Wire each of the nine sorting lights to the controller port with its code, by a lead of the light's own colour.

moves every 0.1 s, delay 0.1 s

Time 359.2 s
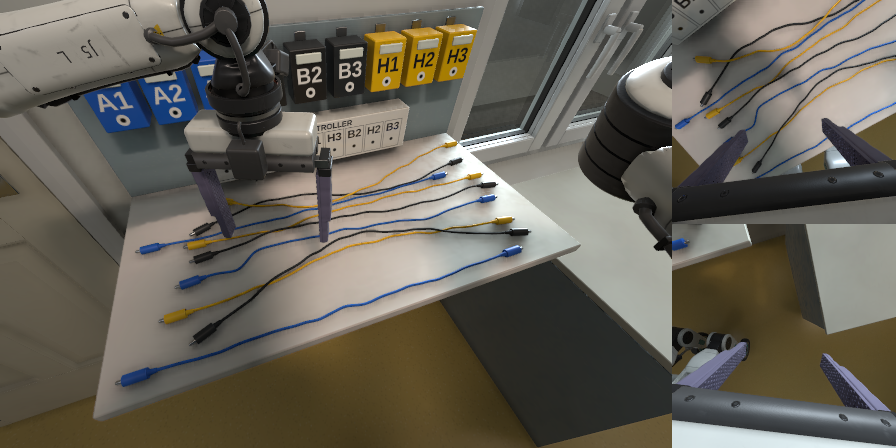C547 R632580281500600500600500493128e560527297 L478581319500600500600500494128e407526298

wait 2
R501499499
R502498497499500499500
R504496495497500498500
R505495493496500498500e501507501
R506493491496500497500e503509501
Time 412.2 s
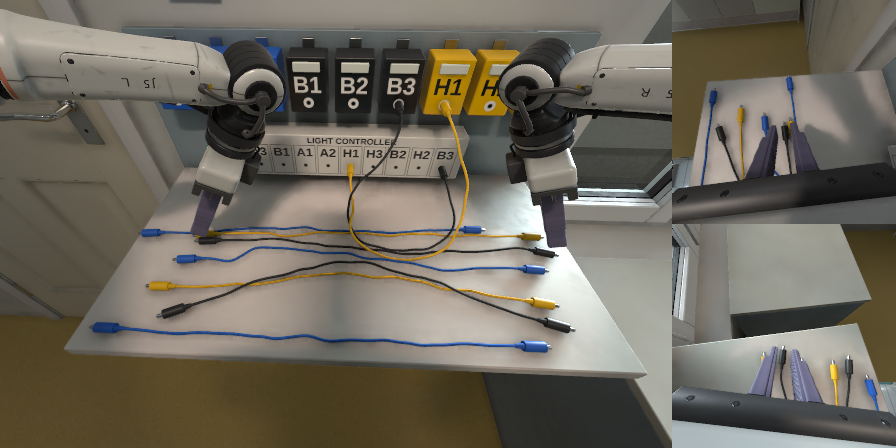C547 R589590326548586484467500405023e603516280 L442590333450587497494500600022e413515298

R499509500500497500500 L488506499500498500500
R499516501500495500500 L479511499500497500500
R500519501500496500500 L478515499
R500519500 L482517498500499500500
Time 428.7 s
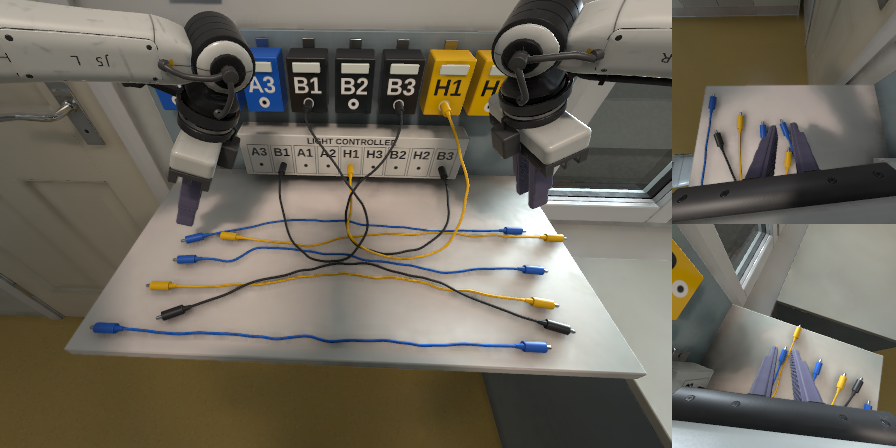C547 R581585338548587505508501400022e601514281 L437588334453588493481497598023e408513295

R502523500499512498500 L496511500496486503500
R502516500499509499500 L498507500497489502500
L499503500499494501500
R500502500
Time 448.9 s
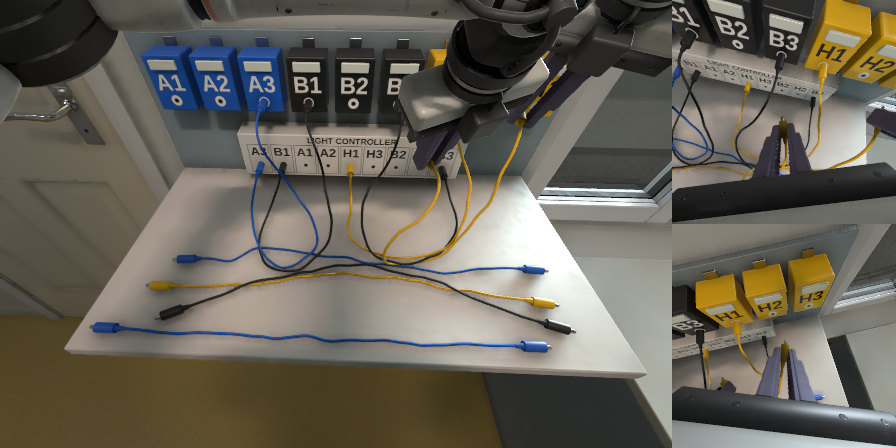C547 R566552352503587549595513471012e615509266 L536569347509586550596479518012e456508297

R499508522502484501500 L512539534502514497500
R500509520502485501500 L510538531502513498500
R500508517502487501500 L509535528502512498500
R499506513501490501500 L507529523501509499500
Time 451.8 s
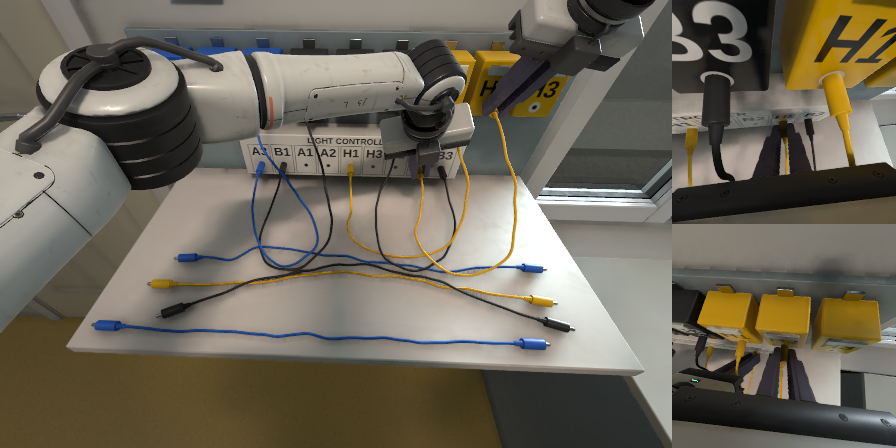C546 R566557369489586549599515496012e611516275 L542589370522584549597477496012e462528303

R501501519
hold
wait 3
R501501519 L501501520
R500501516 L501501517
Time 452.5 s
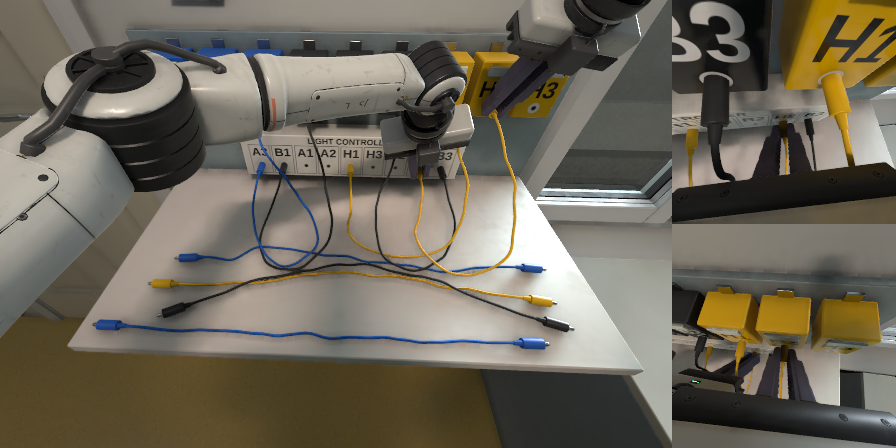C546 R566556369489587549599515495012e611515275 L542589370522585548597477496012e462528303

R500501514504500501500 L501501515503500498500
R500501513 L501501514
hold
hold
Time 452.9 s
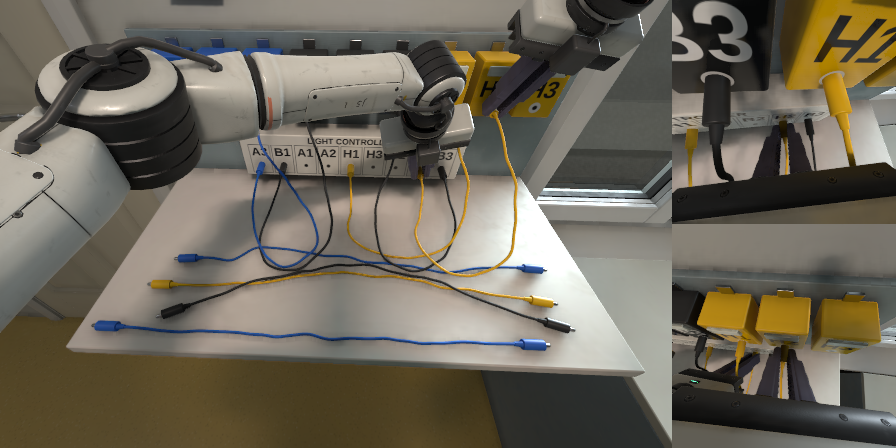C547 R566556368489586549599515495012e612515274 L542589369523585548597476496012e461527303

hold
R500500507503500500500 L500501507502500499500
R500500501502500500500 L500500501501500499500
R500500499501500501500 L500500499
L500500499500501500500
hold
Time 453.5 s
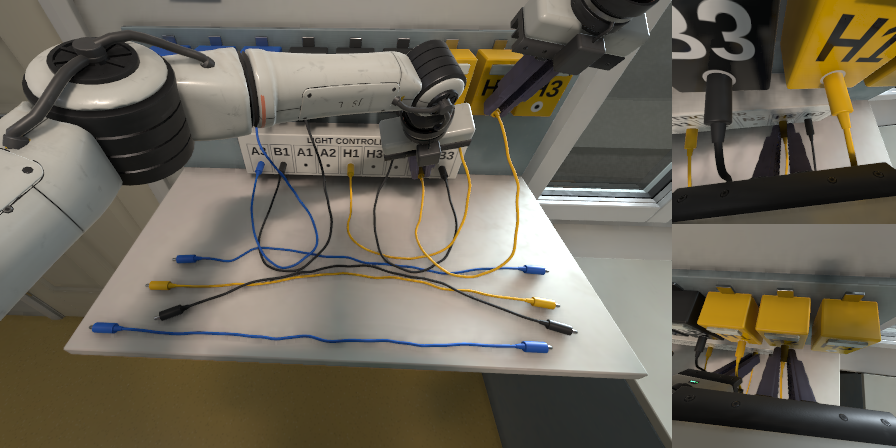C547 R566556367489586550599516495012e613515271 L542589368523584549597476496012e459526302

hold
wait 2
L500500499
R500500498
hold
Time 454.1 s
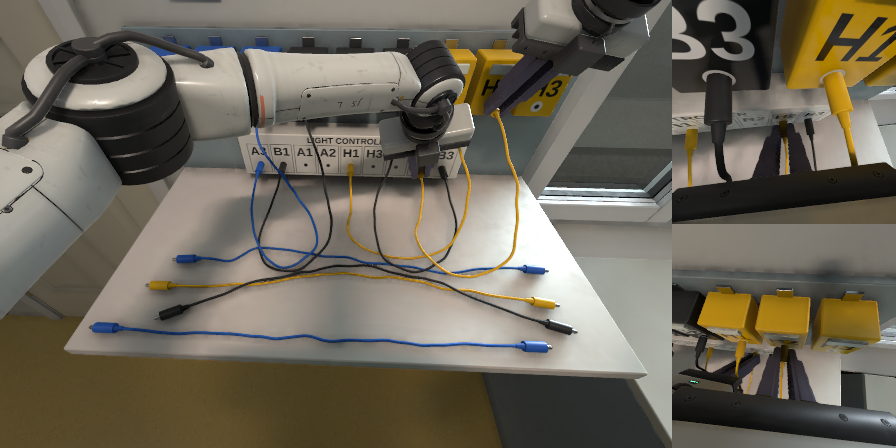C547 R566556367488586550599516496012e613515271 L542589368523584549597476495012e459526302

hold
R500500498499500500511 L500500499500500500511
hold
hold
hold
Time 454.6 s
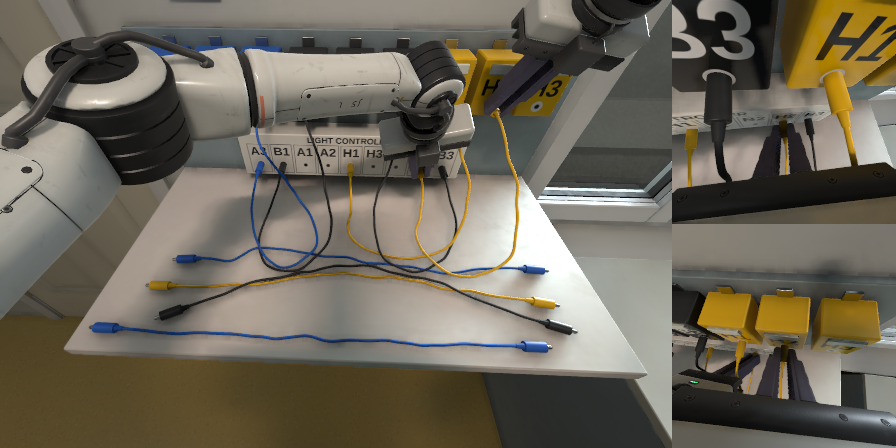C547 R566556367488586550599516495018e613515271 L542589368523584549597476495012e459526302

hold
R500500500
R500498499 L498496497
R501493496 L496488490
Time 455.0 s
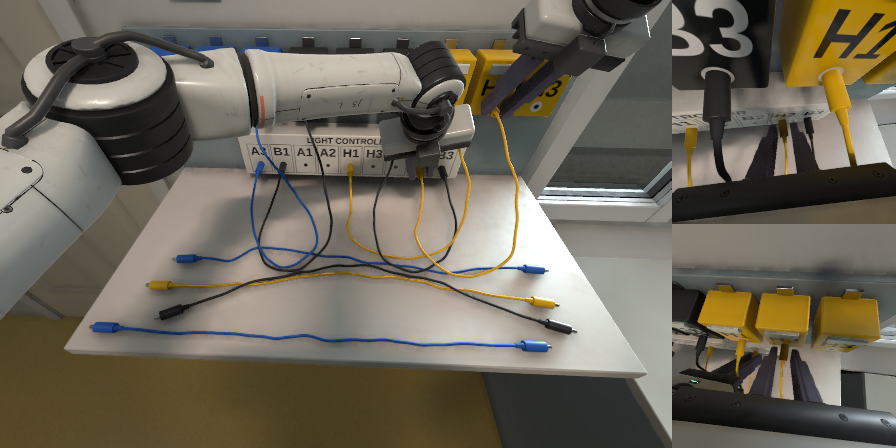C547 R566556366488586550599516495023e613515271 L542589368523584549597476495023e458526302

R502488491500502499500 L494477482499498500500
R503484485500505499500 L491466473499494501500
R505487479500510499500e505488489 L488460466499489501500
R506495475499515499500 L485459465498485502500e498464489
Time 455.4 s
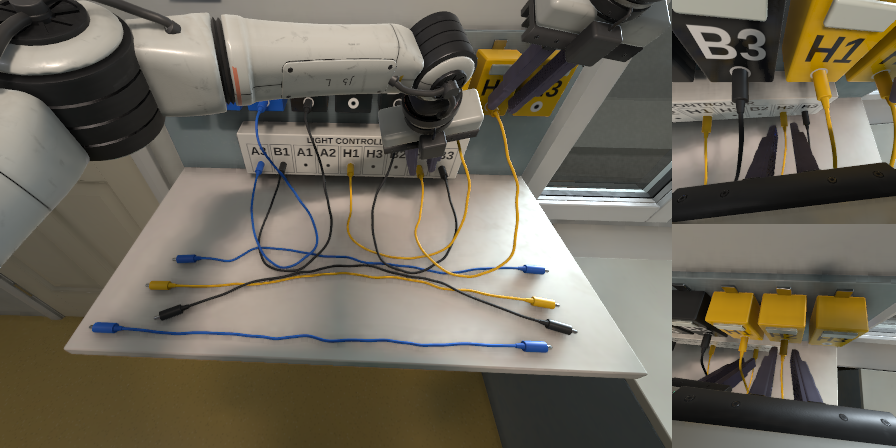C547 R567550360494586550598515487023e615512268 L538575356519585550597476504023e453515301

R506502474498517499500 L482461466497483502500
R506507474498518499500 L477464466497482503500
R506508474498518499500 L469469468497481503500
R506510474498518499500 L461476471497481502500
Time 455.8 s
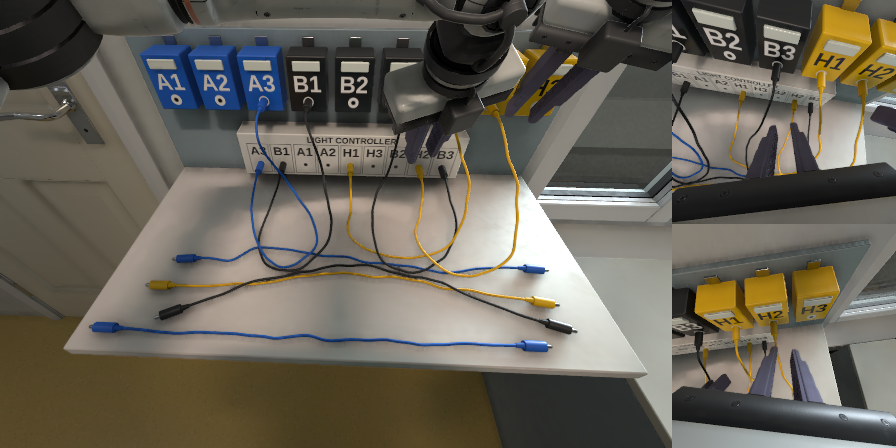C547 R569552350506587549593513465023e616509264 L529561343504586550594480527023e452501295

R506511475498518499500 L454485475497481502500
R505511475498518498500 L449493480497481503500
R505512475498518498500 L447498484497481503500
R505512476498518499500 L446503486497481503500
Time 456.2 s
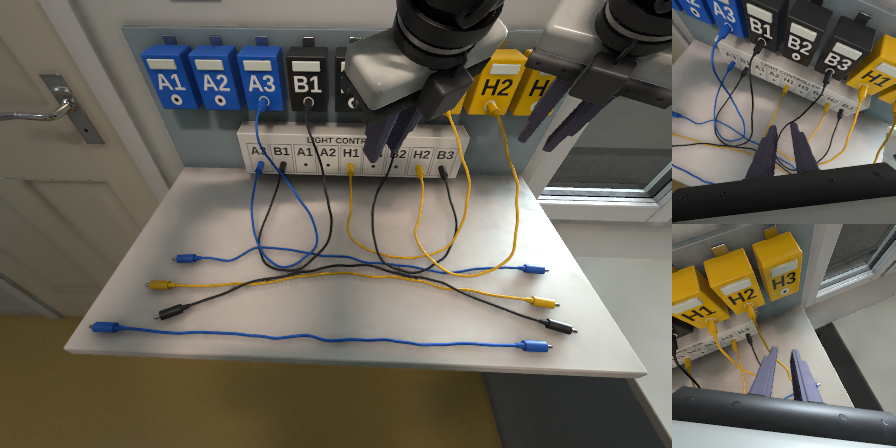C547 R572556339521588543580510441023e616508264 L509555333488588546583483552023e441495293

R506513476498518499500e497495501 L445506488497482503500
R506514476498518499500 L445509491497482502500
R505515477498518499500 L445511492497481502500
R505517478498517499500 L446513492497481503500e472495492
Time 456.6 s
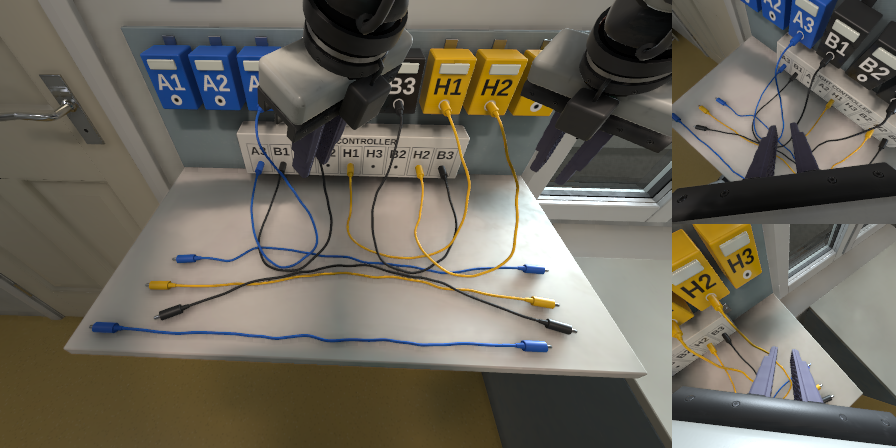C547 R574562328533588534561508421023e615507265 L485558328474589538566488574023e426496293

R506518480498517499500 L447513493497481503500e474491488
R507520482498518499500 L447513493498481503500e472498490
R506523485498518498500e493502509 L447517493498482503500e471507493
R505525489498518498500e490498509 L448519494497482502500e471510495
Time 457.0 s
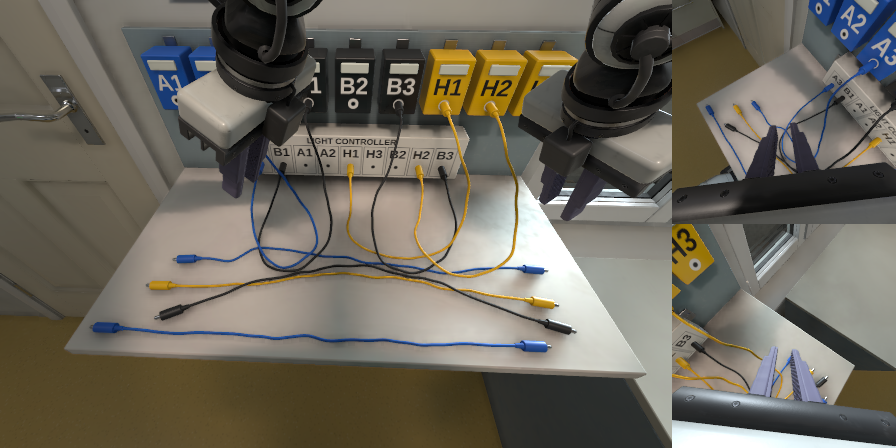C547 R577572319543588520534504406023e613508268 L459565325461589524540493591023e414495288

R505525493499518499500e490499510 L452524494497482502500
R505526496499518499500e491505512 L457531495498482503500
R504526498498518499500e490509514 L467537496498482503500
R504524500498518499500 L480539498498482502500
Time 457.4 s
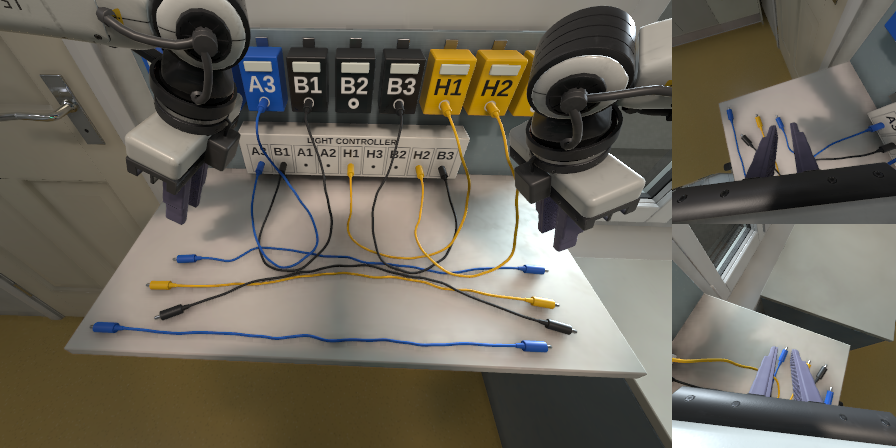C547 R579582317548587507510502401023e608510274 L441576323454588511517497598023e404502288

R503519500499516499500 L489535500498484502500
R502514500499513499500 L495526501498487502500
R501508500500508500500 L498516500499491501500
hold
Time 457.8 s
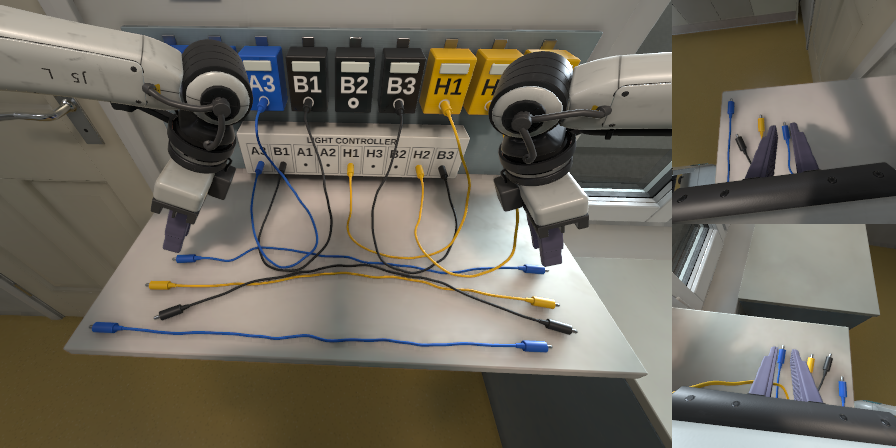C547 R580590317550586494488500401023e605513278 L437589323450587497494500600023e407508292

hold
R500499500500500500500
hold
hold
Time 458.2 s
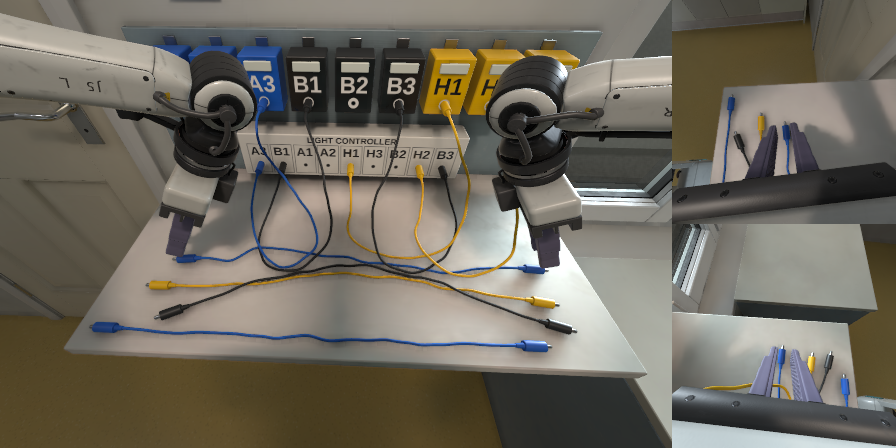C547 R580590317549587493486500401023e605513278 L437590323450587496493500600023e407509292

hold
hold
R500500501
hold
hold
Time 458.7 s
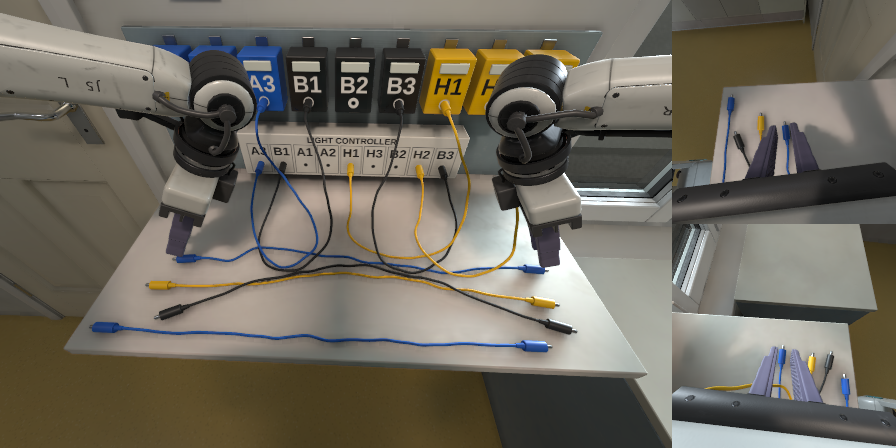C547 R581590317549587493486500401023e605513278 L437590323450587496493500600023e407509292

hold
R500509500 L500509501500499500500
R500518500 L501518502500498500500
R500521500 L501521502
R500519500 L500519501
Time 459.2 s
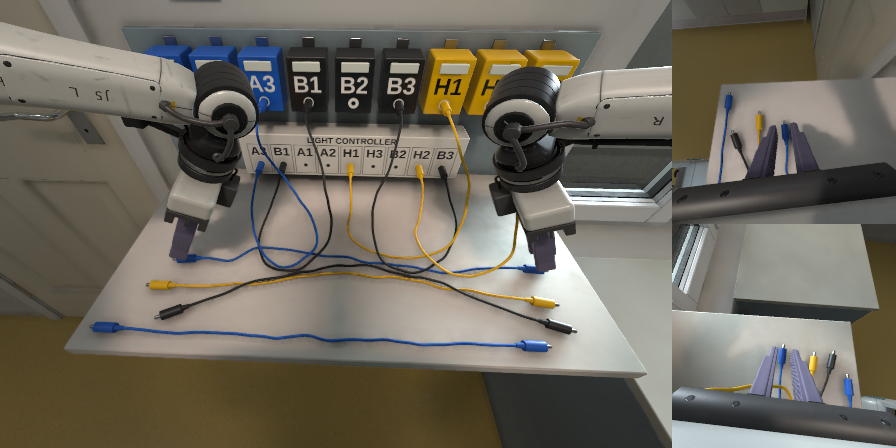C547 R580596317549587493486500401023e605516279 L437596323450587495491500600023e408512294

R500514500 L499514499
R500508500 L500509500
R500503500
hold
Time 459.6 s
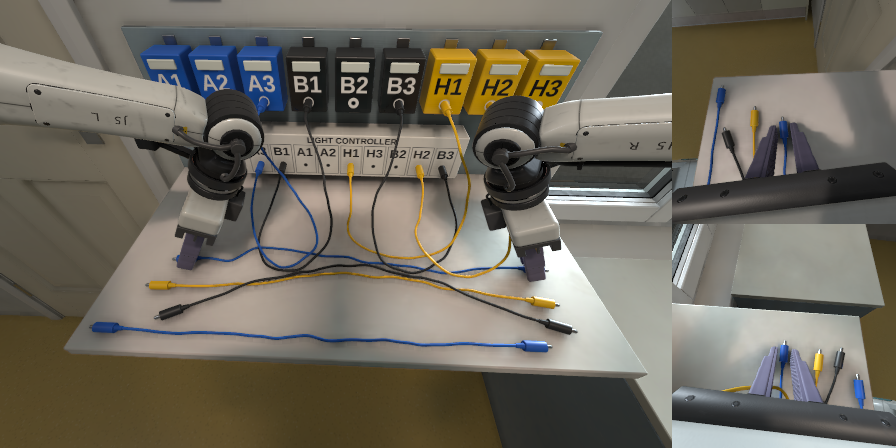C547 R581600317550587493486500401023e605518280 L437600323450587495491500600023e408514295

R500501500
hold
R500501500500500500477 L500501500500500500477
hold
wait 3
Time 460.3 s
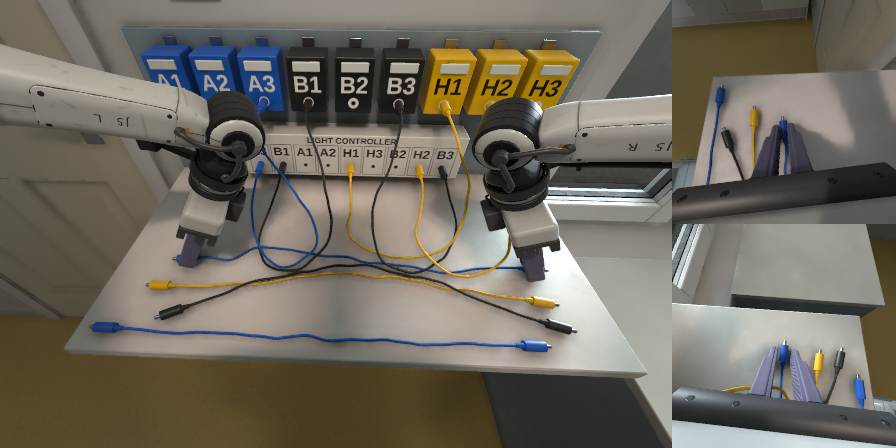C547 R580600317550587493486500401012e605518280 L437600323450587496491500600012e408514295

hold
R500499500 L500500499
R499491496500499500500 L501492496500501500500
R497481490500498500500 L502481490500502500500
R494474476502494501500 L504474476500506500500e493480489
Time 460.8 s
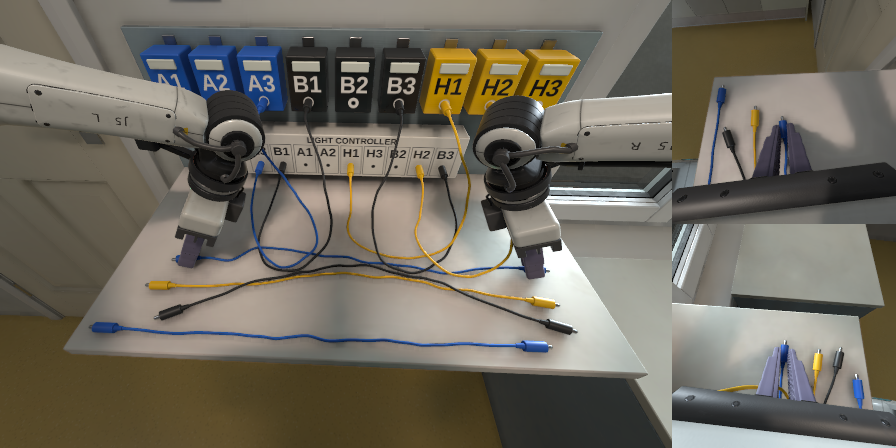C547 R580596315550587494488500401012e606516278 L437596321450587497493500600012e407512294

R489473464503490503500 L505472462500511500500
R480477460503487503500e511483483 L503476458500514500500
R469483464503485503500e499483493 L499483463499516500500
R457486477503484503500e485484506 L493487477499517501500
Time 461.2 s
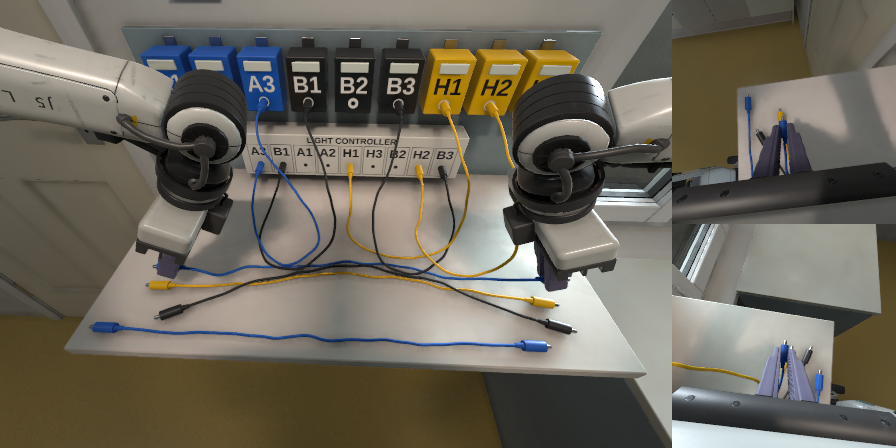C547 R573587301546588507504505400012e610509272 L438587307451587506510499599012e401504287

R450486491503483504500e474484514 L490486491499517501500
R448484503503483504500 L489485505499517500500
R449481510504484504500 L489484516499517500500
R451478516504484504500 L491482527500517500500
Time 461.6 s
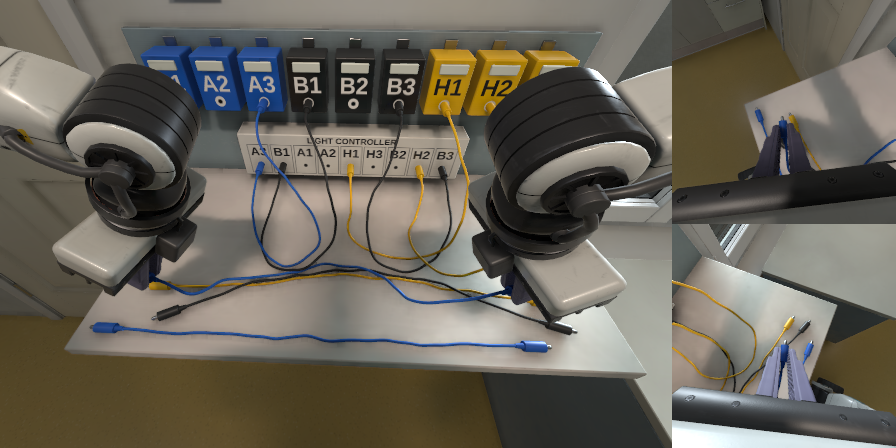C547 R549579299537590524532513406012e598502278 L434580306454587519539500592012e393502280

R454477520504483504500 L493481535500517501500
R457475523504483504500 L494480541500518501500
R459474526505483504500e485490501 L495480545501518500500
R461473527505483505500e488491500 L496479548501518500500e494501493
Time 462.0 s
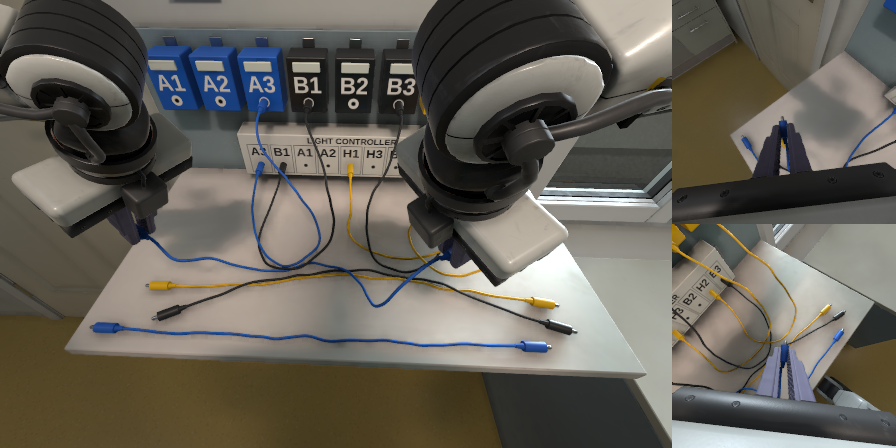C547 R532570307526590536551519416012e588498280 L431572320460587529559501580012e388504276

R461473529505483505500 L496479549500518500500e498499497
R462478532505483504500 L497480550501518500500e499500499
R462484534505483504500 L497482549501518500500
R462493537505483504500 L497483545501518500500
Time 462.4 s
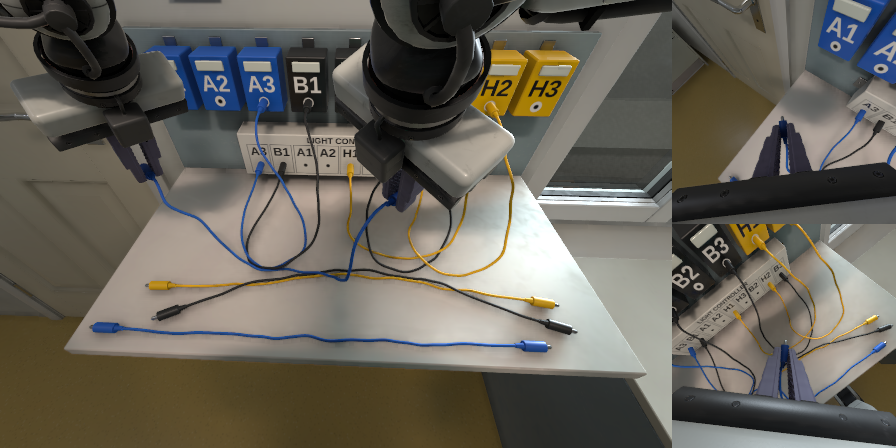C547 R515559321510588547569528433012e583497282 L430563342469587539579500562012e387504275

R464501539505483504500 L498485541501518501500
R467513540505483504500 L498489534501518501500
R471523540505483504500 L499493527501518500500
R475530539505483504500 L500496520501517500500
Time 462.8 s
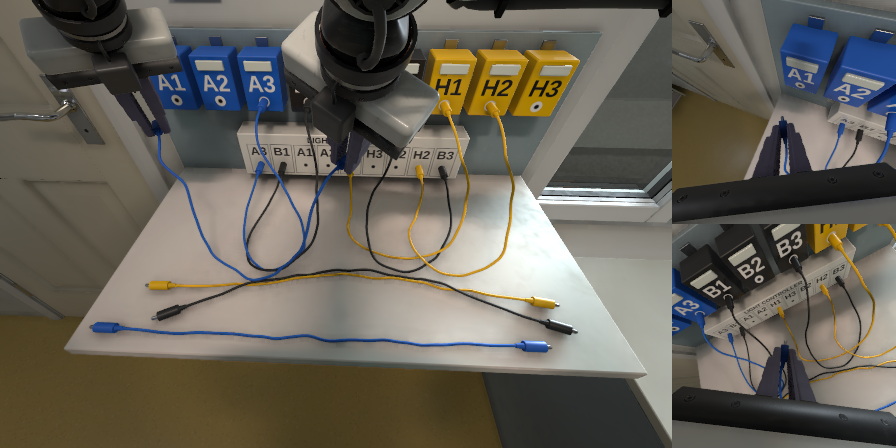C547 R500561338492585553582536455012e578505288 L429557359481587546592500539012e387506276

R478534537505483505500 L501497516500517500500
R480537536505483505500 L501499513500518500500
R482538535504484504500 L500500511500517500500
R483536531504485503500 L500500509500515500500
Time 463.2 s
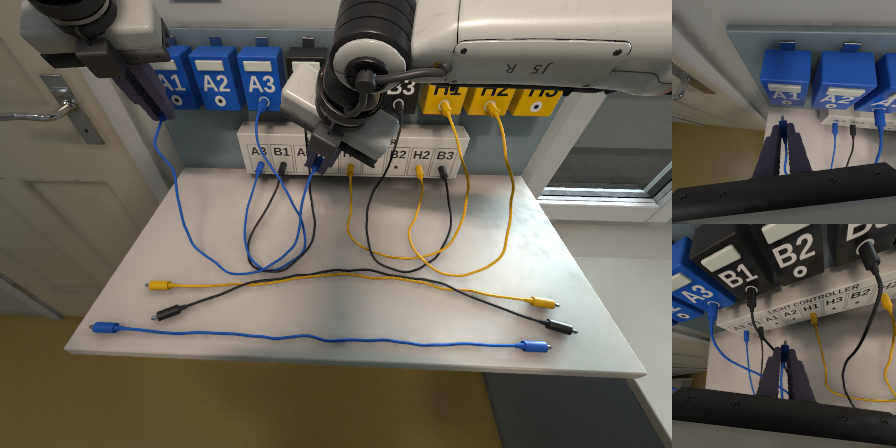C547 R490576354473580554588543480012e578520293 L429557365494587549599500513012e384509276

R486532526504488503500 L500500508500513500500
R490524520502492503500 L500500505500508500500
R493516514501496501500 L500500504501504500500
R496508506
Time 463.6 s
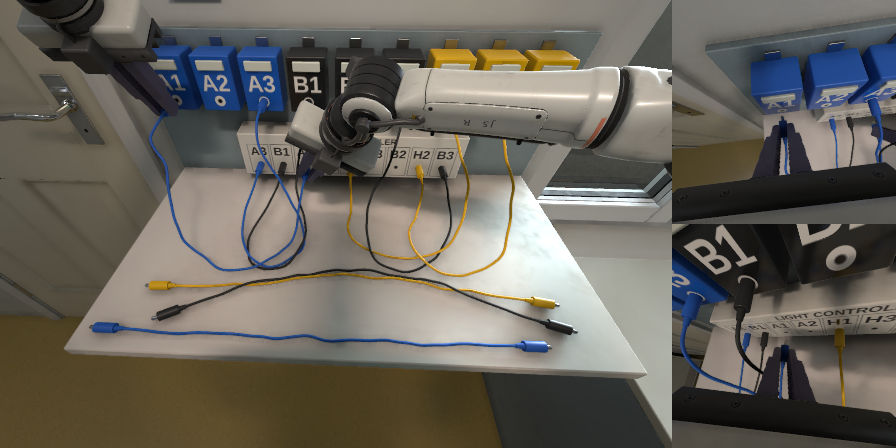C547 R484588366462577552588547496012e575529295 L429557369502586550600500496012e383511275

R499503501
hold
L501499500499500500500
hold
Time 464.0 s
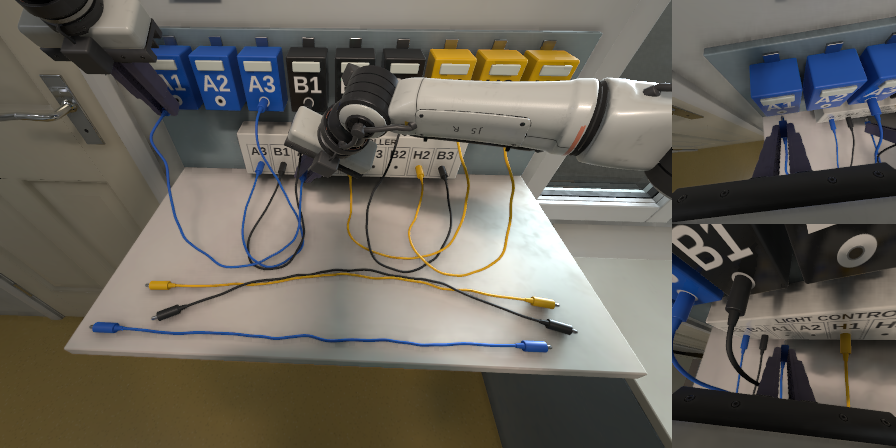C547 R484589366462577552588547496012e575529295 L429557369502587550600500496012e383511276

L500500500
hold
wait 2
L500501499
hold
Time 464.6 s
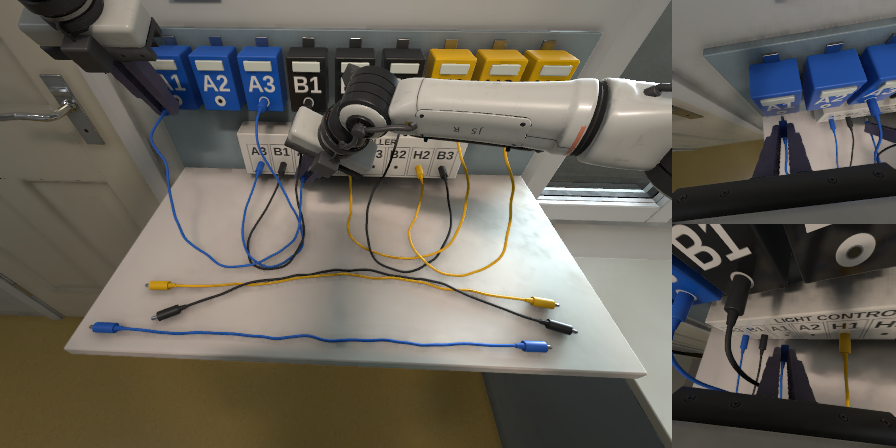C547 R484589366462577552588547496012e575529295 L429557369502587550600500496012e384511276

hold
hold
R500500504 L500499503499500500500
R500500507500499501500 L501499506498500500500e507494505
R500501507 L501499507
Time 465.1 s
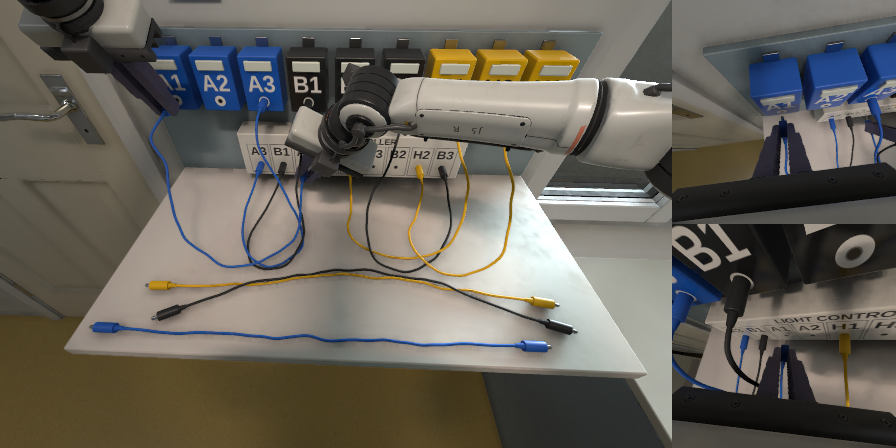C547 R484589367461577552588547497012e575530295 L429557370502588548600500496012e385510277

R501501507 L500499507
R500500508 L500500509
R500499513500501500500 L500500513
R500500519502502500500 L501501518502500500500
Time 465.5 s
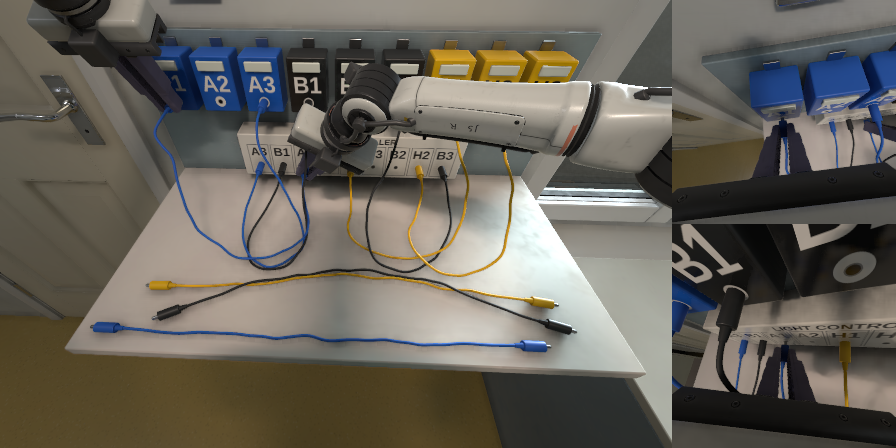C547 R484589370461577551588547497012e573531296 L429557373502588547600500496012e388510280

R500501523504502500500 L501501522505500500500
R500501520 L501501521
hold
hold
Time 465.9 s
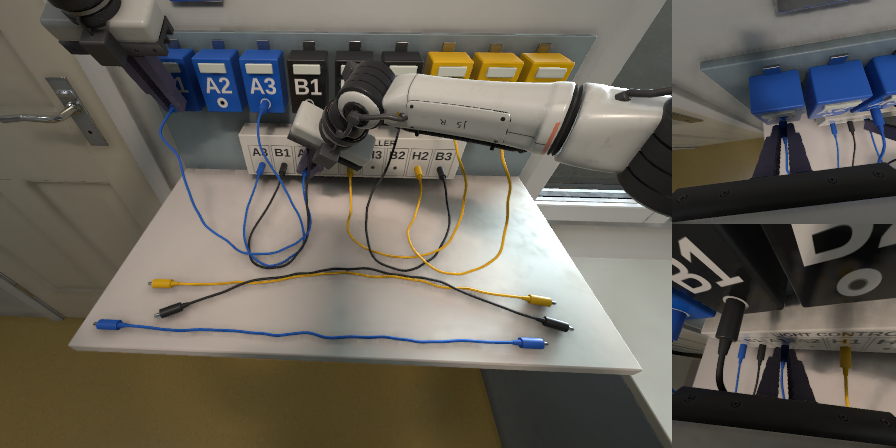C546 R484590373462577551589546496012e571532298 L429557375501589546600501496012e389510283

hold
hold
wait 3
R500501517 L501500518
R500501515 L501500515505500499500
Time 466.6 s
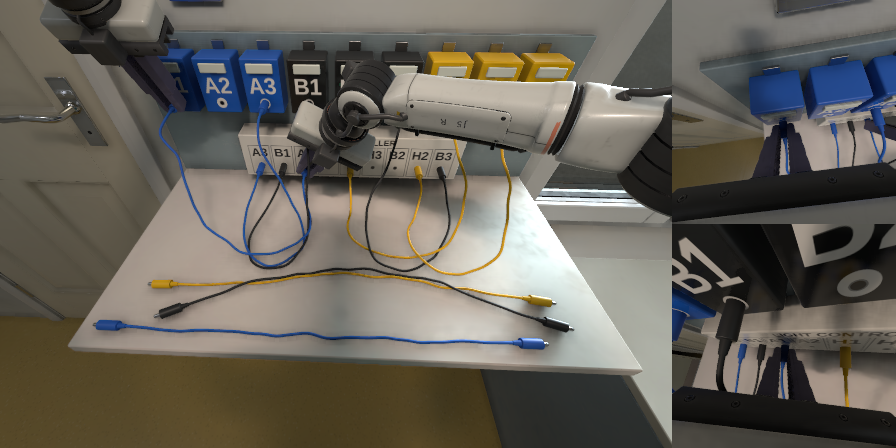C546 R484589373462577551589546496012e571532298 L429557375501589547600501496012e389510283

R500501514503501501500 L501500514
hold
hold
R500500507502501501500 L500500507503500499500
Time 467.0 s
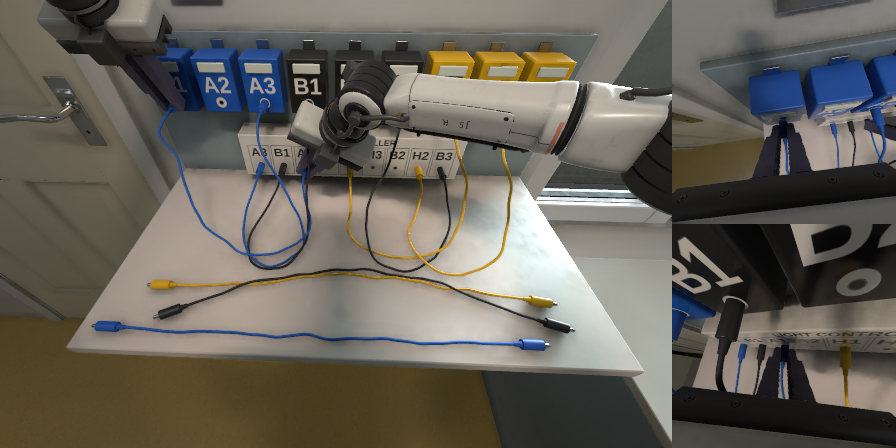C547 R484589372462577551588547496012e572531297 L429557374501588547600501496012e389510282

R500500501501500501500 L500500501502500499500
R500500499 L500500499
hold
hold
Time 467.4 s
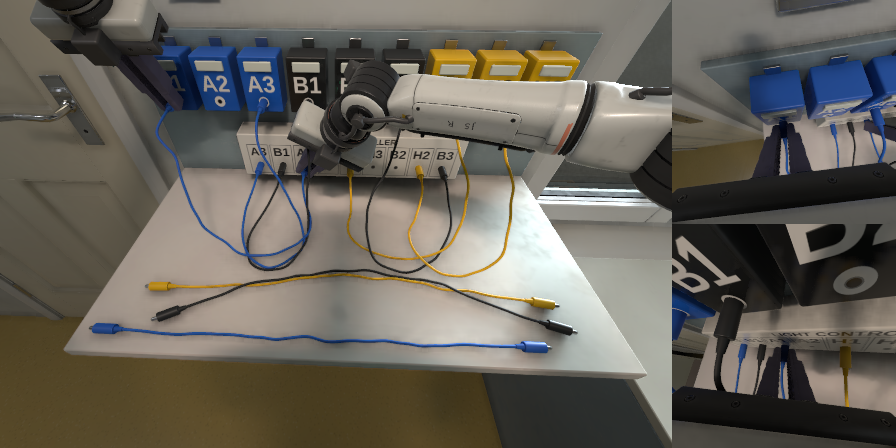C547 R484589371461576551588547496012e573531296 L429557373502588548600500496012e387510279

hold
hold
R500500499 L500499499
hold
L501499498
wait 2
R500500498499500500511 L500499498499501500511
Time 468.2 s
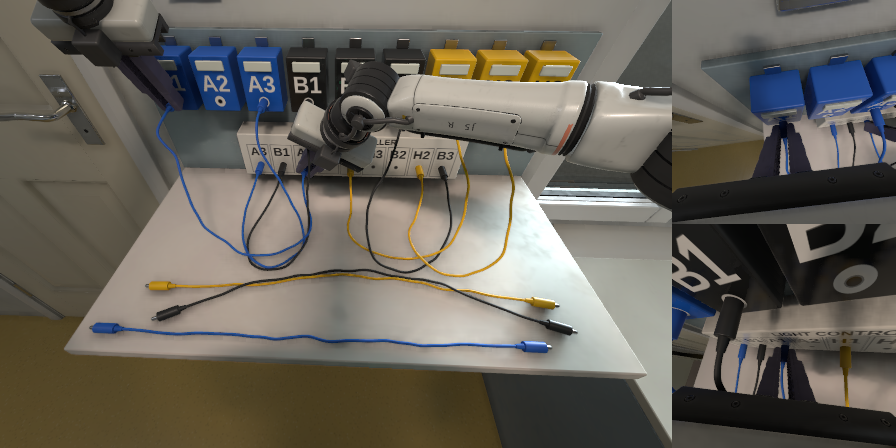C547 R484589371461576552588547496012e573531296 L429557373502587549600500496012e387510278

hold
hold
hold
hold
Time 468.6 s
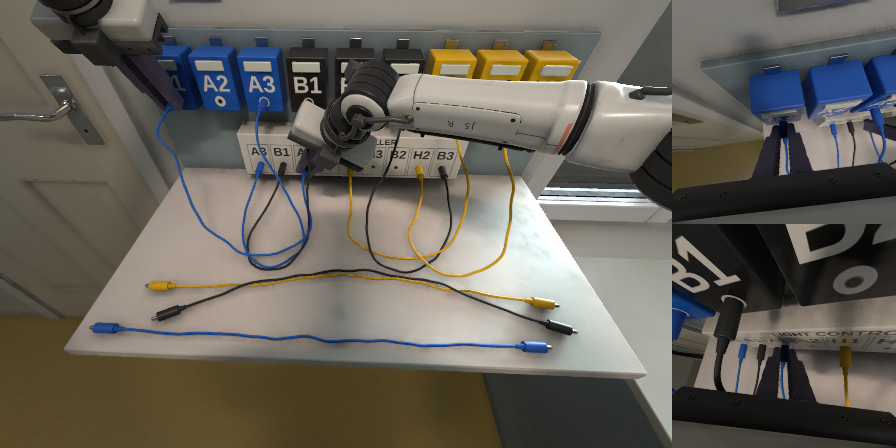C547 R484589370461577551588547496023e573531296 L429557373502588548600500495023e387510279

hold
R502496497 L500498497
R505489490 L500494491
R510478481500502499500e515479494 L499489482500498500500
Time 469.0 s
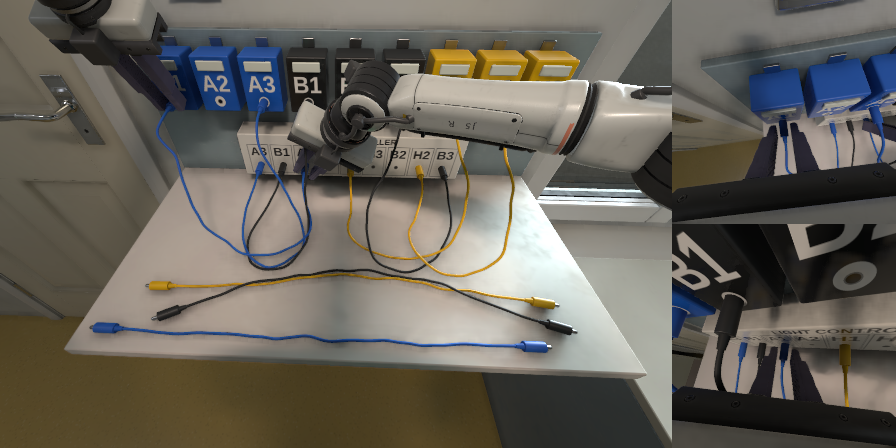C547 R485588369461577551588547496023e575529295 L429556372502588548600500495023e386510278

R516469472499505498500 L498486472500494500500
R519463466497510497500 L498488466500489500500
R520462464496515496500 L498495463500485500500e492491484
R521464464495517496500 L498503463500482501500e493493486
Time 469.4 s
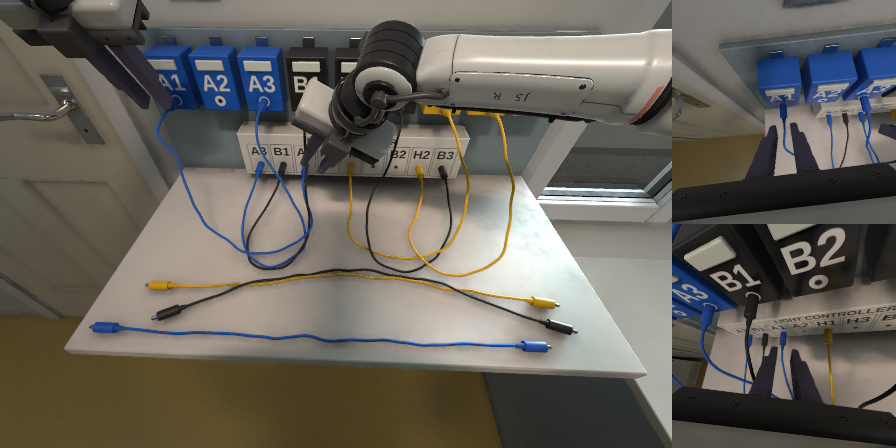C547 R491574357469579553588544485023e581515291 L429551359497588548600500507023e382507271

R523467463495518496500 L497508463500482500500e495497490
R527471461495518495500 L497512464499482500500
R530477460494518495500 L497513464499481500500
R534485460494518495500 L498515465500481500500
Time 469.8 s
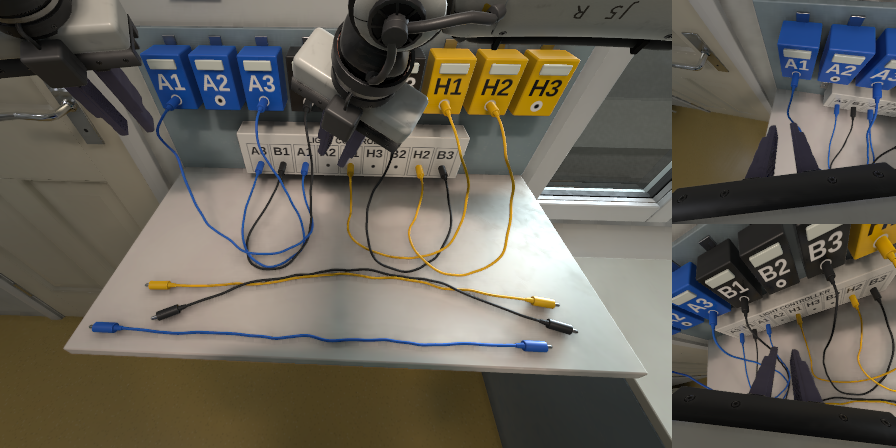C547 R502560340489584554583537459023e583502285 L427554343483587546594500534023e379506267

R537494460494518495500 L498516466500482500500
R539501461495519495500 L497516466499482500500
R540507462495519495500 L497517466499481500500
R541512464494518495500e511493490 L497518466499481500500e503495502
